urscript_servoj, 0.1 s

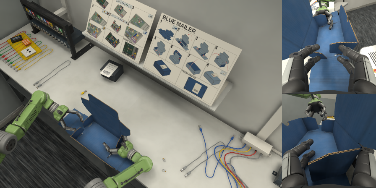R joints 18 22 31 18 117 -117 12, 590 -104 884, 15 97 -17, 98 -13 12, 81, tips 18 -49 147, 18 49 147, -18 49 146, -18 -49 147. L joints 15 -7 83 11 95 -117 11, 545 105 924, 10 -83 -55, -95 8 -30, 49, tips 18 33 147, 18 -32 146, -18 -32 147, -18 32 147. Torso joints 700. Base. Camera 154 -579 2168, 50 32 -81, 53 -85 0
servoj([0.3095, 0.3814, 0.5487, 0.3126, 2.0465, -2.0452, 0.2176]) # right
rq_move(90) # right
set_thumb([0.018, -0.049, 0.147]) # right
set_index([0.018, 0.049, 0.147]) # right
set_middle([-0.018, 0.049, 0.146]) # right
set_ring([-0.018, -0.049, 0.147]) # right
servoj([0.2563, -0.1163, 1.4457, 0.1909, 1.6615, -2.0344, 0.1945]) # left
rq_move(156) # left
set_thumb([0.018, 0.033, 0.147]) # left
set_index([0.018, -0.032, 0.146]) # left
set_middle([-0.018, -0.032, 0.147]) # left
set_ring([-0.018, 0.032, 0.147]) # left
set_torso([0.700])
set_base([0.000, 0.000, 0.0000])

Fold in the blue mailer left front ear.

servoj([0.3076, 0.3828, 0.5235, 0.3221, 2.0291, -2.0258, 0.1626]) # right
rq_move(121) # right
set_thumb([0.019, -0.049, 0.147]) # right
set_index([0.018, 0.042, 0.147]) # right
set_ring([-0.018, -0.039, 0.147]) # right
servoj([0.1907, -0.1185, 1.4783, 0.1692, 1.6457, -2.0709, 0.2611]) # left
rq_move(159) # left
set_thumb([0.018, 0.031, 0.147]) # left
set_torso([0.699])
set_base([0.000, 0.000, -0.0002])
